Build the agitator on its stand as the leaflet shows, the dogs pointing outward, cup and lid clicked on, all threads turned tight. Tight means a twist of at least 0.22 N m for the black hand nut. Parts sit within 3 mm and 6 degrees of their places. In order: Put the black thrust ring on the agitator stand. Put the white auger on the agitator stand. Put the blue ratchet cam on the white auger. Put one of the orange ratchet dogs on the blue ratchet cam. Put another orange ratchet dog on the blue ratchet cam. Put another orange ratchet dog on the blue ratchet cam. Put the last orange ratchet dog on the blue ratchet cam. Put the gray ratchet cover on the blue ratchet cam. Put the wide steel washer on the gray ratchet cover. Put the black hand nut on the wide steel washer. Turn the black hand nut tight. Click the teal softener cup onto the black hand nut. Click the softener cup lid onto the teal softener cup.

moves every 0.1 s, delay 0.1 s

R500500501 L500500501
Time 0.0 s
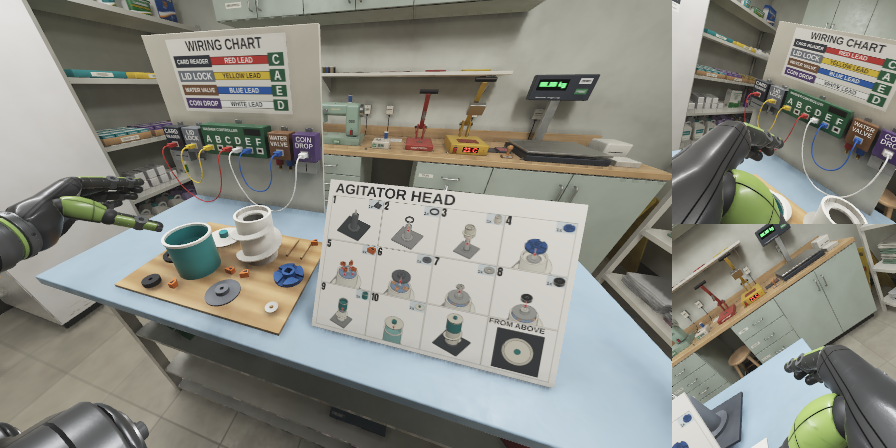C532 R628546284440539570577505563096t515488623i521606624m504606625r487607622l472604602e619548164 L421543334556544570563533430096t515512623i521394624m504394625r487393622l472396602e389602264

R500498501 L500498501
R500494501e500495500 L500494501e500495500
R501489501e500489500 L500489501e500490500
R501485501e500483499 L500485501e501485499
R500481501e500480500 L501481501e500481500
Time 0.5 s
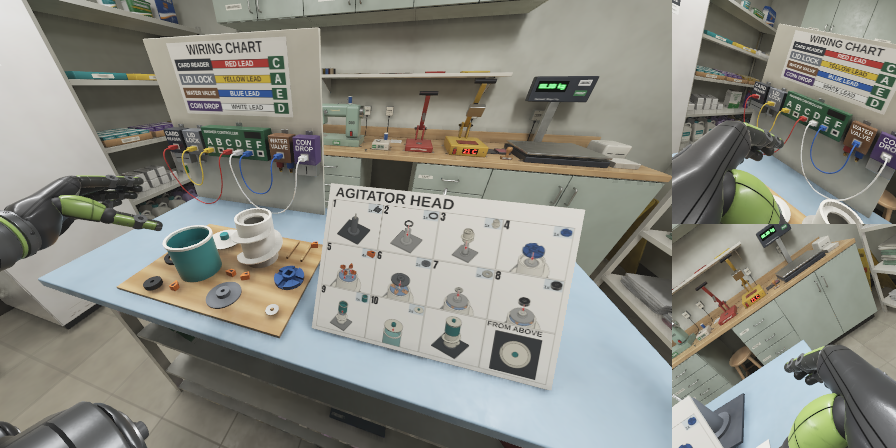C532 R628545284440539570577505563096t515488623i521606624m504606625r487607622l472604602e619549164 L421542334556544570563533430096t515512623i521394624m504394625r487393622l472396602e389602265

R500476501e500479501 L501476501e498476502
R500476501e501480501 L500475501e498475503
R500476501e501480501 L500476501e499476502
R500478501e500479500 L501479501e500479500
R501479501e500479500 L501480501e500480500
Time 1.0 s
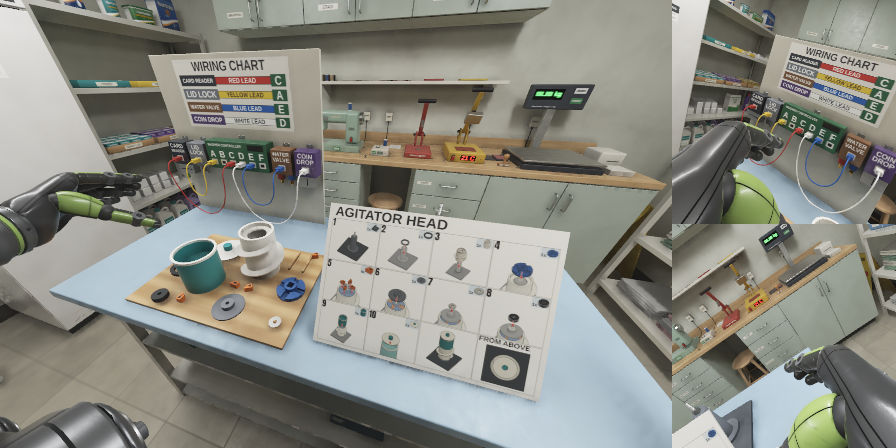C532 R628544284440539570577505563096t515488623i521606624m504606625r487607622l472604602e620550164 L421541334556544570563533430096t515512623i521394624m504394625r487393622l472396602e388601265

R501480501e500480500 L500480501e500481500
R500479501e500480500 L500479501e500479500
R500481502e500480500 L500480502e500480499
R500480502e500479500 L500479502e500479500
R500480501e500479500 L501480501e501480500
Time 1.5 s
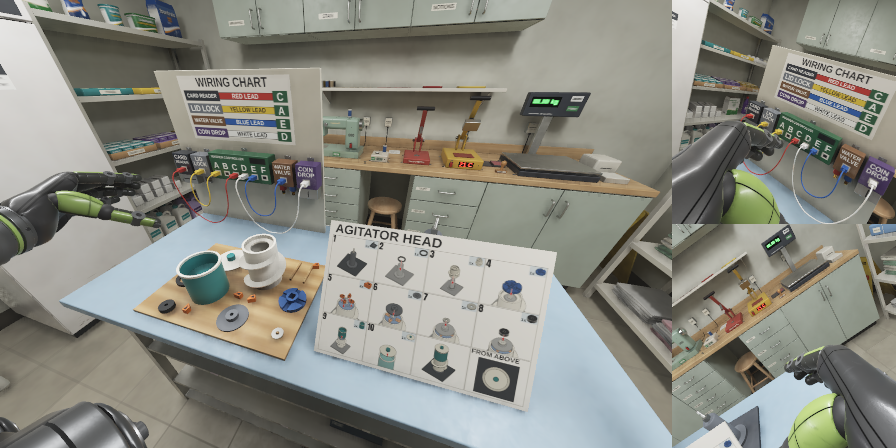C532 R628544284440539570577505563096t515488623i521606624m504606625r487607622l472604602e620549164 L420541334556544570563533430096t515512623i521394624m504394625r487393622l472396602e388601265

R501478501e500479500 L501479501e500479500
R501479501e500479500 L500480501e500480500
R500481501e500480500 L500481501e500481500
R500483501e500482500 L500482501e501482499
R500481501e500481500 L501480501e501481499
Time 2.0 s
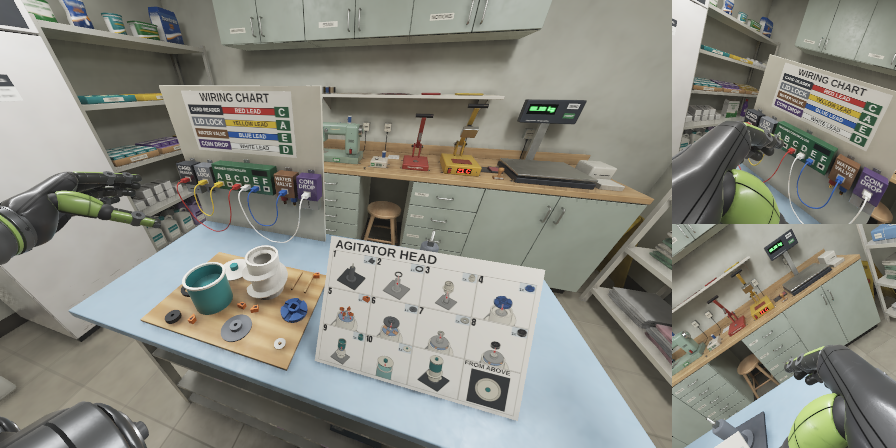C532 R628544284440539570577505563096t515488623i521606624m504606625r487607622l472604602e620549164 L421541334556544570563533430096t515512623i521394624m504394625r487393622l472396602e388601265

R500478501e500478500 L501478501e500479500
R501478501e500478500 L500478501e500478501
R501479501e500479500 L500479501e500479500
R500479501e500479500 L500479501e500479500
R500479501e500479500 L500480501e500480500
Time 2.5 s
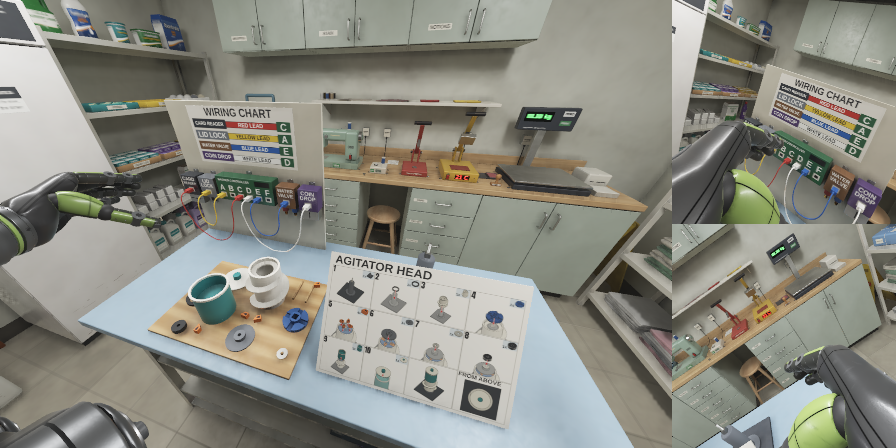C532 R628544284440539570577505563096t515488623i521606624m504606625r487607622l472604602e620549164 L421541334556544570563533430096t515512623i521394624m504394625r487393622l472396602e388601265

R500481501e500481500 L500481501e501481499
R500484501e499479499 L500484501e503484497
R500488501e499482498 L500489501e504489496
R500494500e499491499 L500494501e502495498
L500498500
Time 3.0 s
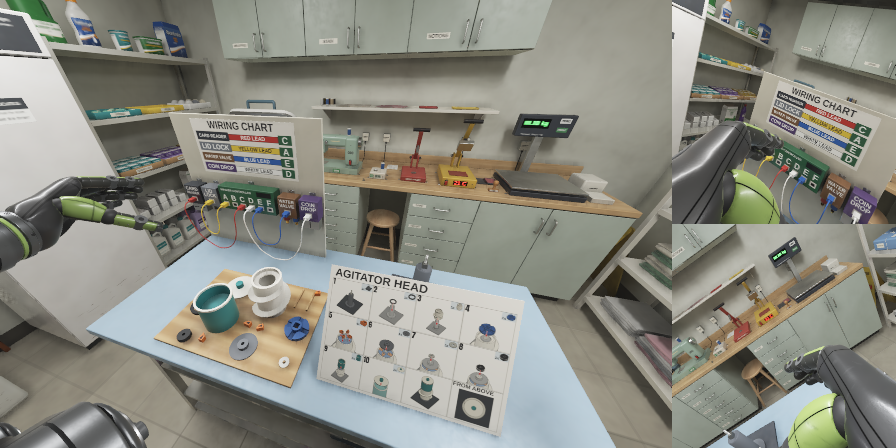C532 R628546284440539570577505563096t515488623i521606624m504606625r487607622l472604602e619549163 L421543334556544570563533430096t515512623i521394624m504394625r487393622l472396602e389602264

hold
hold
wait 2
Lm500502500
Li498500500m500519499r500511501l500502501
Li496500500m500544485r500542494l502524507
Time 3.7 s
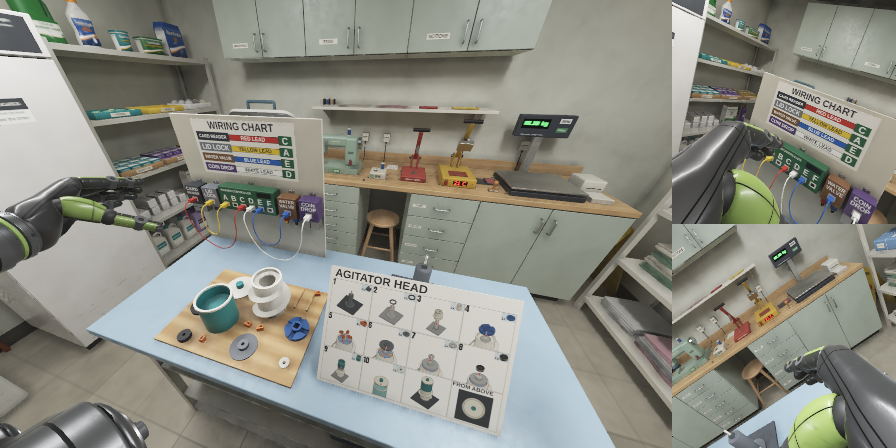C532 R628546284440539570577505563096t515488623i521606624m504606625r487607622l472604602e619548163 L421543334556544570563533430096t515512623i521394624m504396625r487394622l472396602e389602264

Li495500500m502554462r502563467l506554496
Lm502540457r503550448l507560468
Li498500500m502517470l505537455
Ll501510466
Lm500501494l500500486
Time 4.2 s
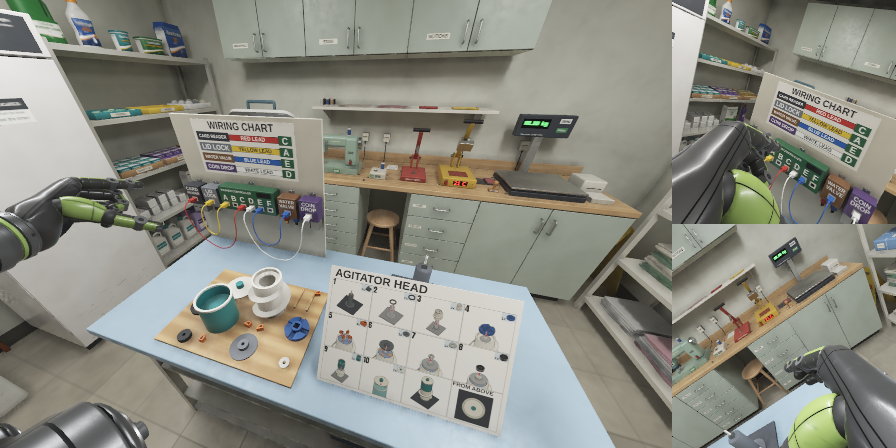C532 R628546284440539570577505563096t515488623i521606624m504606625r487607622l472604602e619548163 L421543334556544570563533430071t515512623i516395624m506457580r490461572l479462570e389602264

Lt500499500i500501500m500500495r500499495l500499494
L499502506499501502500t500489501i500510501
L497506514497503504500t500485503i500514503m500500498l501500497
L494513526494506507500t500493501i500506501l500500499
L491520537491510511500t500487501i500513501m500500499r500500499l500500499
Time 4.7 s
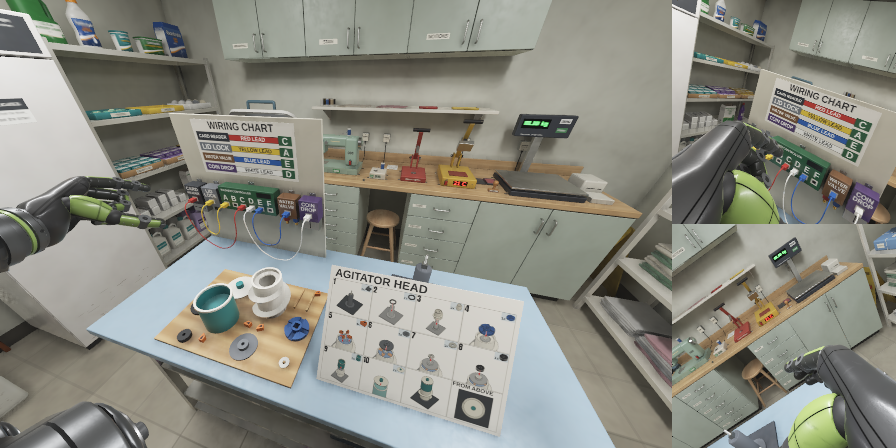C532 R628546284440539570577505563096t515488623i521606624m504606625r487607622l472604602e619548164 L419546339556551566558533425053t515500625i515406626m506457574r490460566l479461559e388601264

L489529543489512514500t501477500i501524500m500500497r500500497l500500498
L487535545489512516500t500496500i500504500m500499500r500500499l501500500
L486541544489512517500t499512499i499487499m500500502r500500501l500500501
L485544541489511517500t499517499
L484548536490510516500l500500501e493482506
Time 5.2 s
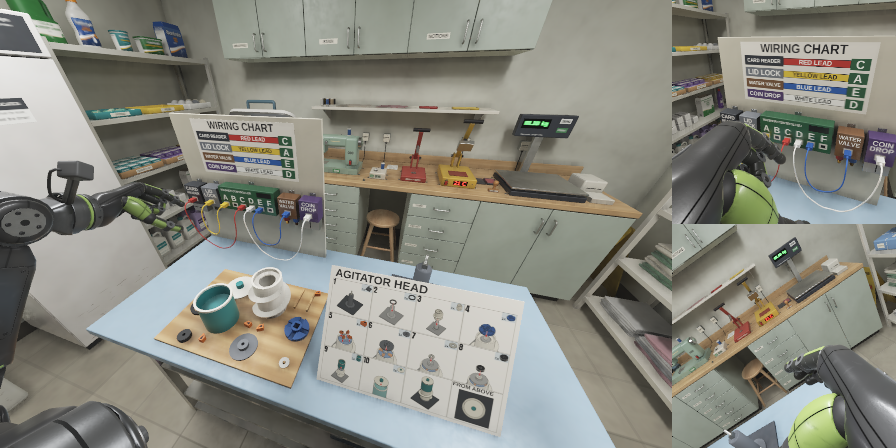C532 R628546284440539570577505563096t515488623i521606624m504606625r487607622l472604602e619548163 L413564359551575542533529410048t515496625i515410626m506456574r490460565l479461559e385594267

L482550531490509516500e494484505
L480551525491508516500e495485506
L479551521491508516500
L476552517491508516500
L473552512491508516500
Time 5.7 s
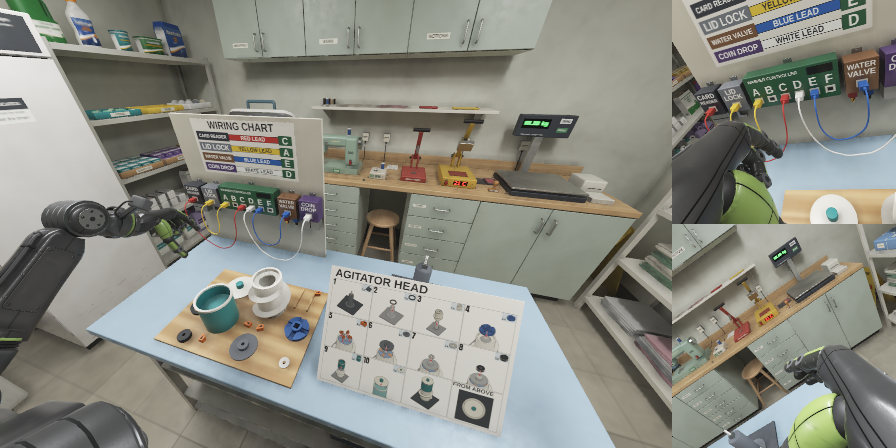C532 R628546284440539570577505563096t515488623i521606624m504606625r487607622l472604602e619548163 L402592372532593520510518402056t515502625i515405626m506457575r490460566l479461560e382585270

L471551507491507516500
L471547504491507516500
L476542501492506514500e498487507
L484536500494504511500
L490531499497502506500
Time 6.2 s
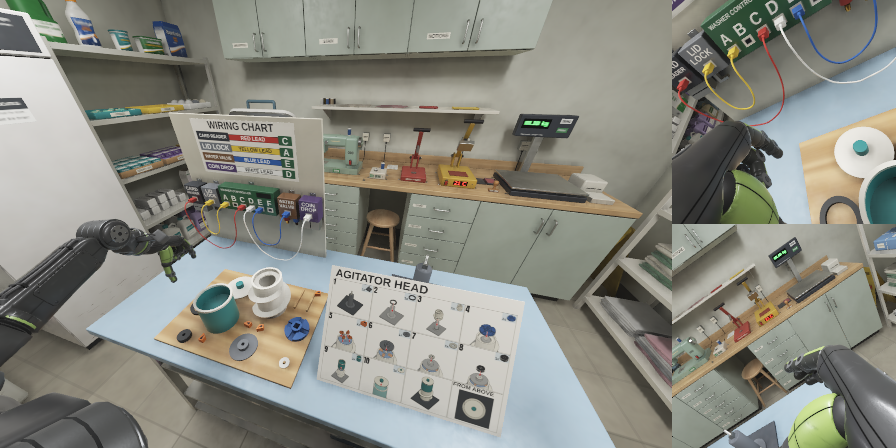C532 R628546284440539570577505563096t515488623i521606624m504606625r487607622l472604602e619548163 L386620374506600500493501400056t515502625i515405626m506457575r490460566l479461560e381578275

L493529499
L496529499
L497529500
L498529500
L499529500e502504502
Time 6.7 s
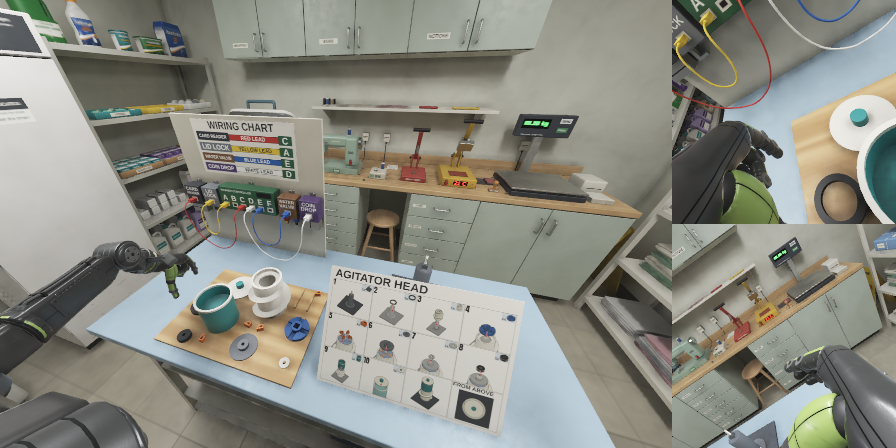C532 R628546284440539570577505563096t515488623i521606624m504606625r487607622l472604602e619548163 L383636374504600499493500400056t515502625i515405626m506457575r490460566l479461560e382581276

L500526499
L500521500
L501514500
hold
hold
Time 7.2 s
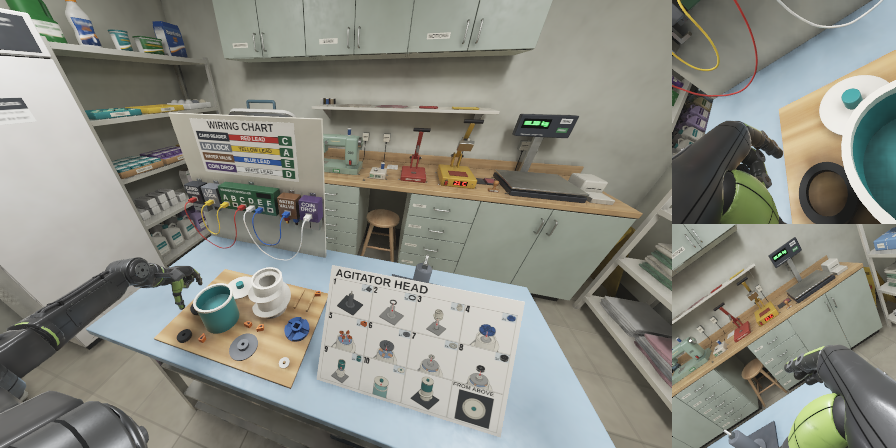C532 R628546284440539570577505563096t515488623i521606624m504606625r487607622l472604602e619548163 L383646374504600500493500400056t515502625i515405626m506457575r490460566l479461560e383583277

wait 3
L500498499
hold
hold
L501500499
L505506499
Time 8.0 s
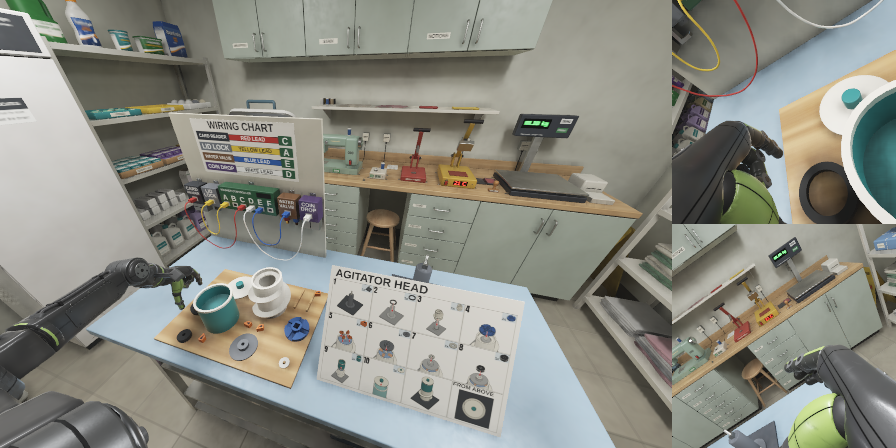C532 R628546284440539570577505563096t515488623i521606624m504606625r487607622l472604602e619548163 L383646374504600500493500400056t515502625i515405626m506457575r490460566l479461560e383583276

L508513498500501501500
L508517497
L507518497
L505516498
L503512500
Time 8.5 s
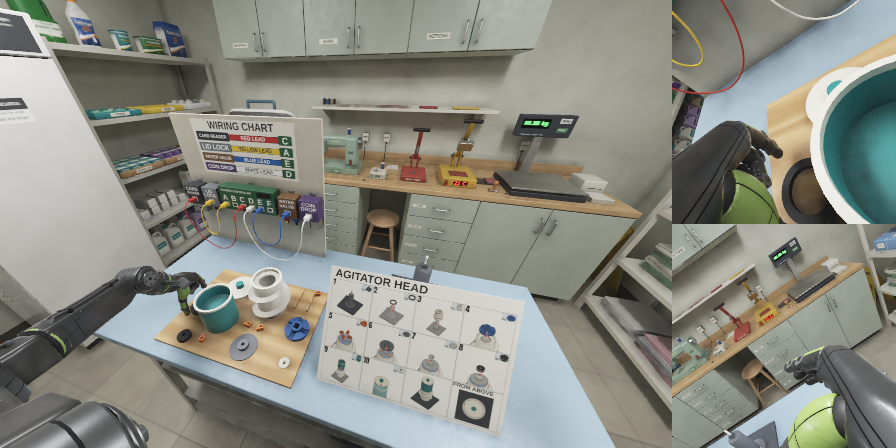C532 R628546284440539570577505563096t515488623i521606624m504606625r487607622l472604602e619548163 L387653373503600500492500400056t515502625i515405626m506457575r490460566l479461560e384587276

L501507500
hold
hold
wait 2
L500500499
L500502499
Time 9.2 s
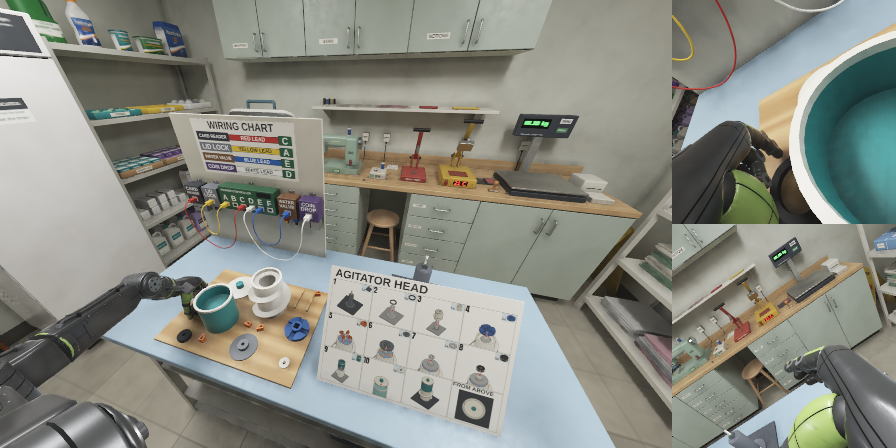C532 R628546284440539570577505563096t515488623i521606624m504606625r487607622l472604602e619548163 L387656373503600500492500400056t515502625i515405626m506457575r490460566l479461560e385588277

L500502500
L500502500
L500499499t500495501i500504501m500500499
L500499499t501487501i501512501m500500497r500500497l500500498
Lt501481501i501518501l501500497
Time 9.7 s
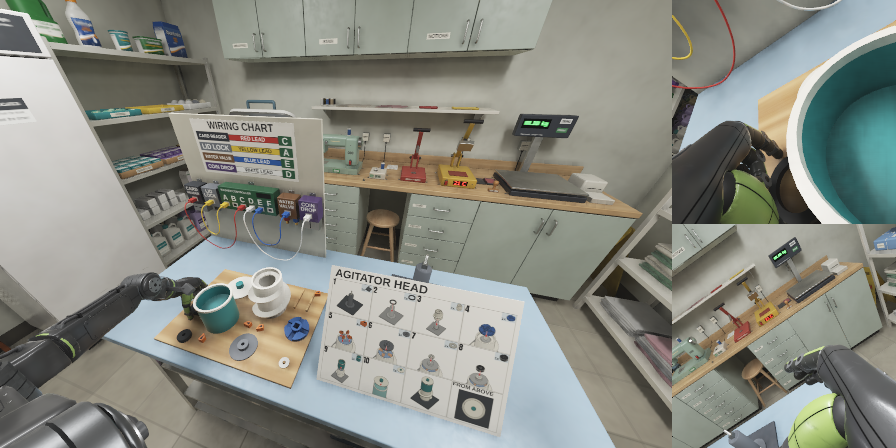C532 R628546284440539570577505563096t515488623i521606624m504606625r487607622l472604602e619548163 L387657373503600500492500400050t515498625i515409627m506457573r490460565l479461559e385588277

Li501515500m500500497r500500497
Lt500486499i501513499m500500497r500500497l501499497
Lm500500497r500500497
Lt500491500i500508500m500500497r500500497l500500498
L500501500t500493500i500506500m500500497r500500497l500500498
Lt500494500i500504500m500500497l500500498
L500502500t500495500i500504500m500500497r500499498l500499498
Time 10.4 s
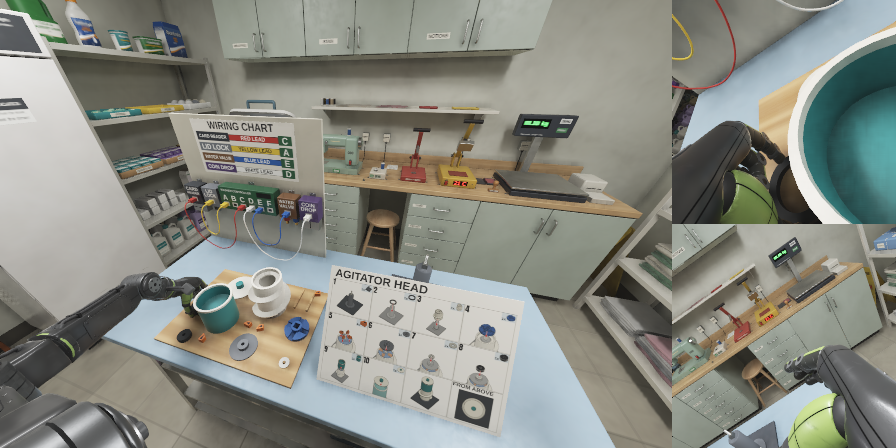C532 R628546284440539570577505563096t515488623i521606624m504606625r487607622l472604602e619548163 L387657373503600500492500400044t515494625i515414626m506457567r491460560l479460554e385589277

Lt500494500i500506500m501500497l500499498
Li500505500m500499498r499499498
Lr499499499l500499499
L500502499r499499499
Lr500498500
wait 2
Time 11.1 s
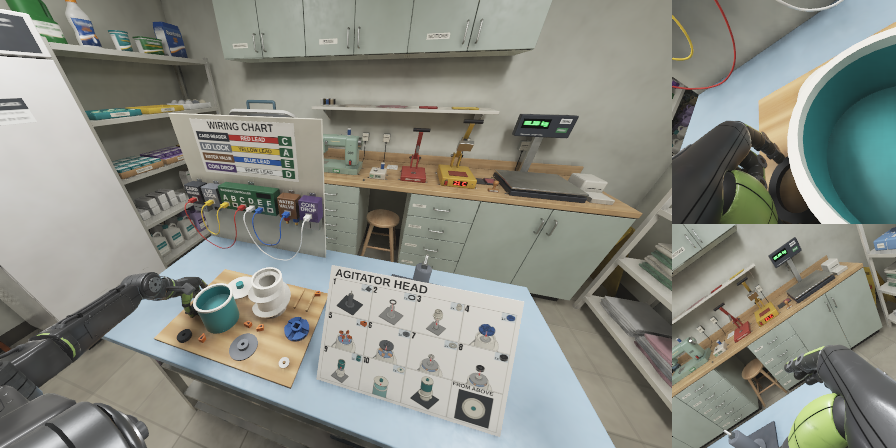C532 R628546284440539570577505563096t515488623i521606624m504606625r487607622l472604602e619548163 L387657373503600500492500400045t515495625i515414626m506456563r490458557l478459551e385589277

L500494500
L500487501
L501482506500500500500t501495500m500500501l500500501
L504481509
L507473519
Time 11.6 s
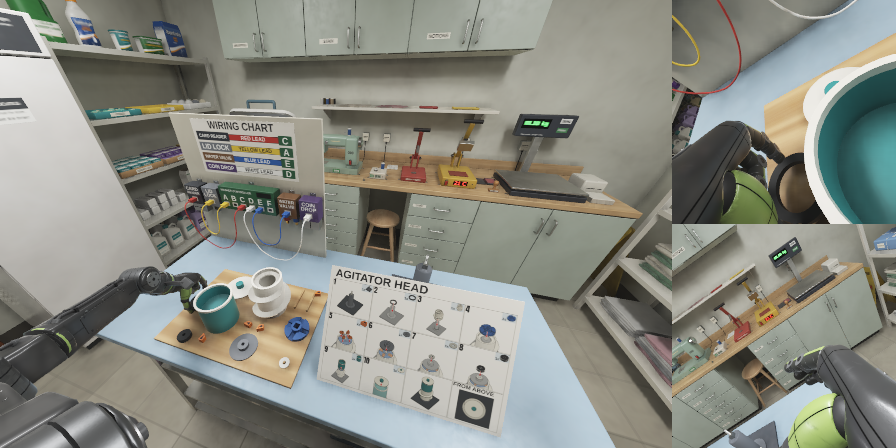C532 R628546284440539570577505563096t515488623i521606624m504606625r487607622l472604602e619548163 L387651375503600499492500400045t515494625i515414626m506456564r490457557l478459552e384585278

L510466527
L514460530
L518457529
L529458520
L541461507501501499500t499494500
